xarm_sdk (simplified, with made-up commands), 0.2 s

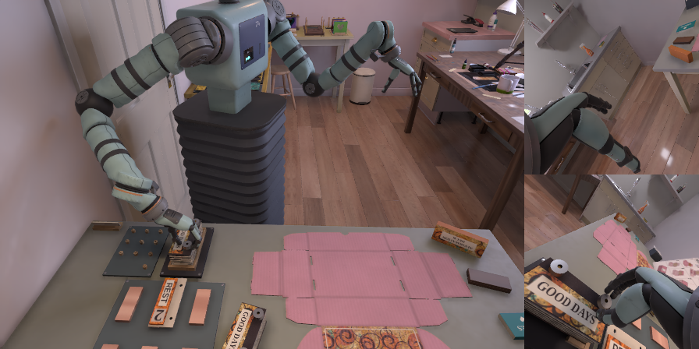R 98 -517 904, 0 0 -100, 98 20 0, 27, tips 13 20 104, 20 59 105, 5 60 105. L 524 184 1116, 0 0 -100, -100 0 0, 81, tips 13 10 103, 18 -89 104, 3 -90 105. Base. Camera 527 -976 1519, -34 75 -57, 92 40 -3
right.set_servo_cartesian([97.6, -517.1, 904.5, -179.9, 0.0, 101.8])
right.set_gripper_position(289)
right.move_thumb(12.7, 19.8, 104.1)
right.move_index(20.2, 59.5, 105.4)
right.move_middle(5.0, 60.2, 104.9)
left.set_servo_cartesian([523.8, 184.2, 1116.3, 179.9, 0.1, -90.0])
left.set_gripper_position(850)
left.move_thumb(12.8, 10.3, 103.3)
left.move_index(17.8, -89.0, 104.3)
left.move_middle(3.4, -89.5, 105.3)
base.move(0.0, 0.0, 0.0)

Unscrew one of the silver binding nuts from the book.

right.set_servo_cartesian([97.9, -515.7, 900.8, -180.1, -0.2, 100.3])
right.set_gripper_position(186)
right.move_thumb(12.7, 22.8, 104.1)
right.move_index(20.2, 55.0, 105.4)
right.move_middle(5.0, 51.2, 104.9)
left.set_servo_cartesian([524.2, 183.6, 1116.3, 179.9, 0.0, -90.0])
